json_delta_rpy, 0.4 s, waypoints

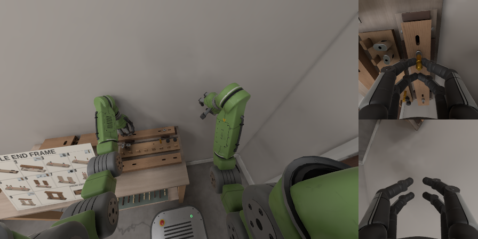R 540 -237 1175, 70 -6 -71, 58 63 52, 18, tips 18 -17 146, 18 17 146, -18 17 147, -18 -17 147. L 615 224 942, -2 -20 -98, 99 -12 0, 6, tips 19 12 146, 18 -10 146, -18 -6 145, -18 4 146. Base. Camera 111 -14 1586, 65 -11 -75, -17 -98 0

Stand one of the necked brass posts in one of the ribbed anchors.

{"right": {"position": {"x": -0.1, "y": 0.2, "z": 0.2}, "grip": 0.15, "thumb": {"thumb_x": 0.0, "thumb_y": 0.7, "thumb_z": 0.5}, "index": {"index_x": 0.0, "index_y": -0.2, "index_z": 0.6}, "middle": {"middle_x": 0.0, "middle_y": -0.3, "middle_z": 0.4}, "ring": {"ring_x": 0.0, "ring_y": -0.4, "ring_z": 0.1}}, "left": {"position": {"x": 7.0, "y": 1.6, "z": 1.1}, "rotation": {"roll": -0.6, "pitch": 0.1, "yaw": 21.6}, "grip": 0.10, "thumb": {"thumb_x": -0.1, "thumb_y": 4.5, "thumb_z": -0.2}, "index": {"index_x": 0.0, "index_y": -5.3, "index_z": -0.3}, "middle": {"middle_x": 0.0, "middle_y": -5.6, "middle_z": -0.3}, "ring": {"ring_x": 0.0, "ring_y": 5.6, "ring_z": -0.3}}, "base": {"forward": 0.1, "left": 0.1, "turn_left": 0.0}}
